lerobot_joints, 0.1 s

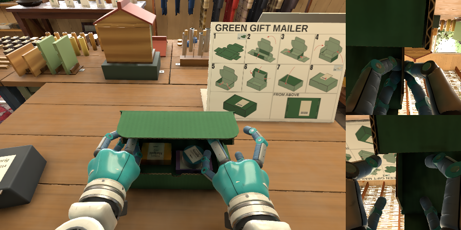R joints -10 12 -52 102 -80 -52 43, 376 -110 120, 98 -3 -17, 15 68 72, 80, tips 0 -47 123, 46 0 123, 0 47 123, -47 0 123. L joints -4 13 -54 99 -76 -53 44, 397 101 118, 99 0 -17, -13 68 -72, 3, tips 0 6 122, 9 0 122, 0 -10 122, -6 0 123. Torso joints 594. Base. Head 0 42. Camera 159 0 395, 74 0 -67, 0 -100 0
{"right_j1.pos": -9.7, "right_j2.pos": 11.7, "right_j3.pos": -52.0, "right_j4.pos": 101.8, "right_j5.pos": -80.1, "right_j6.pos": -51.7, "right_j7.pos": 43.4, "right_grip.pos": 63, "right_thumb_x.pos": 0.0, "right_thumb_y.pos": -46.6, "right_thumb_z.pos": 123.1, "right_index_x.pos": 46.3, "right_index_y.pos": 0.0, "right_index_z.pos": 123.1, "right_middle_x.pos": 0.0, "right_middle_y.pos": 46.6, "right_middle_z.pos": 122.9, "right_ring_x.pos": -47.3, "right_ring_y.pos": 0.0, "right_ring_z.pos": 122.8, "left_j1.pos": -3.9, "left_j2.pos": 12.6, "left_j3.pos": -53.9, "left_j4.pos": 98.9, "left_j5.pos": -76.2, "left_j6.pos": -53.4, "left_j7.pos": 43.9, "left_grip.pos": 2, "left_thumb_x.pos": 0.0, "left_thumb_y.pos": 6.0, "left_thumb_z.pos": 122.0, "left_index_x.pos": 8.9, "left_index_y.pos": 0.0, "left_index_z.pos": 121.8, "left_middle_x.pos": 0.0, "left_middle_y.pos": -10.1, "left_middle_z.pos": 121.7, "left_ring_x.pos": -6.0, "left_ring_y.pos": 0.0, "left_ring_z.pos": 122.7, "t1.pos": 594.0, "forward.pos": 0.0, "left.pos": 0.0, "turn_left.pos": 0.0, "pan.pos": 0.1, "tilt.pos": 42.0}

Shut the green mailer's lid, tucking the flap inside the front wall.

{"right_j1.pos": -14.0, "right_j2.pos": 16.0, "right_j3.pos": -52.7, "right_j4.pos": 108.4, "right_j5.pos": -78.0, "right_j6.pos": -50.5, "right_j7.pos": 41.0, "right_grip.pos": 64, "right_thumb_x.pos": 0.0, "right_thumb_y.pos": -46.5, "right_thumb_z.pos": 123.2, "right_index_x.pos": 46.4, "right_index_y.pos": 0.0, "right_index_z.pos": 122.9, "right_middle_x.pos": 0.0, "right_middle_y.pos": 46.8, "right_middle_z.pos": 122.6, "right_ring_x.pos": -46.4, "right_ring_y.pos": 0.0, "right_ring_z.pos": 122.8, "left_j1.pos": -3.8, "left_j2.pos": 12.4, "left_j3.pos": -53.8, "left_j4.pos": 98.5, "left_j5.pos": -75.9, "left_j6.pos": -53.5, "left_j7.pos": 43.6, "left_grip.pos": 0, "left_thumb_x.pos": -2.0, "left_thumb_y.pos": -11.9, "left_thumb_z.pos": 109.6, "left_index_x.pos": -8.1, "left_index_y.pos": 5.0, "left_index_z.pos": 110.9, "left_middle_x.pos": -7.0, "left_middle_y.pos": 1.9, "left_middle_z.pos": 114.7, "left_ring_x.pos": 16.0, "left_ring_y.pos": 5.0, "left_ring_z.pos": 106.7, "t1.pos": 593.9, "forward.pos": 0.0, "left.pos": 0.0, "turn_left.pos": 0.0, "pan.pos": 0.1, "tilt.pos": 42.0}
